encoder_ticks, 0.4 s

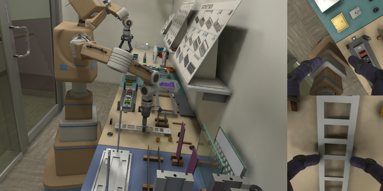R joints 101 60 -124 94 -63 2 -132, 365 -453 21, 0 -1 -100, -25 -97 1, 47, tips 0 -33 133, 0 31 131. L joints 145 29 -122 115 -68 40 -54, 346 235 283, 0 0 -100, 71 -70 0, 45, tips 0 31 146, 0 -31 146. Torso joints 472. Base. Camera 76 -1330 627, 26 88 -40, 96 -24 12
3195,2727,634,3121,1327,2072,550,47,0,-33,133,0,31,131,3699,2375,659,3352,1275,2502,1434,45,0,31,146,0,-31,146,472,0,0,2048

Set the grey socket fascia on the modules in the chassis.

3267,2724,702,3218,1208,2093,836,32,0,-23,128,0,17,126,3699,2375,658,3352,1275,2501,1433,45,0,31,146,0,-31,147,472,0,0,2048
